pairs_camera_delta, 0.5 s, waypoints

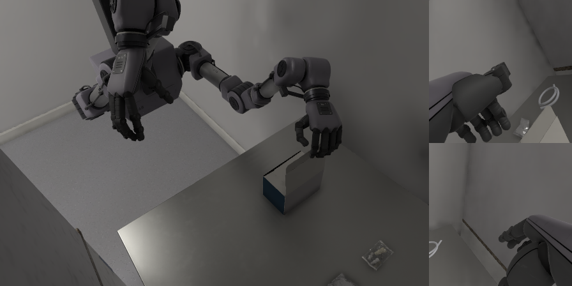R -128 -56 660, 37 73 58, -48 68 -55, 96, tips 15 -12 123, 26 105 124, 5 106 125, -16 106 122, -40 102 103. L 259 29 825, 3 93 37, -4 -37 93, 0, tips 55 -91 68, 21 -48 121, 5 -48 120, -11 -47 116, -29 -49 106. Camera 1753, -12 -67 -73

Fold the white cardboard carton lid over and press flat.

R: position x=-1 y=+0 z=+1 rotation rx=+0.1 ry=+0.0 rz=+0.0 | L: position x=-6 y=+28 z=+61 rotation rx=-1.1 ry=+0.8 rz=-0.9 thumb thumb_x=+0 thumb_y=+0 thumb_z=+0 index index_x=+0 index_y=+0 index_z=+0 middle middle_x=+0 middle_y=+0 middle_z=+0 ring ring_x=+0 ring_y=+0 ring_z=+0 little little_x=+0 little_y=+0 little_z=+0
